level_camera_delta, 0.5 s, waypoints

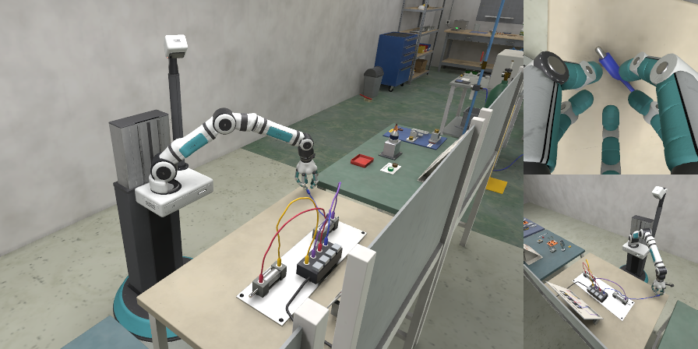R 269 950 1729, 14 98 11, 18 8 -98, 37, tips 0 -26 146, 25 -8 147, 15 21 146, -16 22 146, -24 -8 146. Base. Camera 1009, 2 46 89, 100 -3 0

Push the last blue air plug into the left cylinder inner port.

R511537504496501518501t500500500i500500500m500500500r500501500l500500500 B500500500
